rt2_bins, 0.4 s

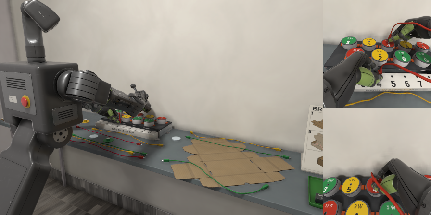R 726 40 904, 16 64 -75, 97 -26 -2, 1, tips 15 36 124, 16 58 126, 7 45 64, -10 43 56, -22 42 51. L 581 98 862, 18 -64 -75, -96 -27 1, 0, tips 15 -37 124, 16 -59 126, 6 -45 64, -10 -43 56, -22 -41 52. Base. Camera -524 -866 1339, 83 49 -26, 51 -86 0

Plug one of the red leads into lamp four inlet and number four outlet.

0 128 128 123 128 128 128 255 128 128 128 128 128 128 128 128 128 128 128 128 128 128 128 128 128 123 127 128 128 254 128 128 128 128 128 128 128 128 128 128 128 128 128 128 128 128 128 128
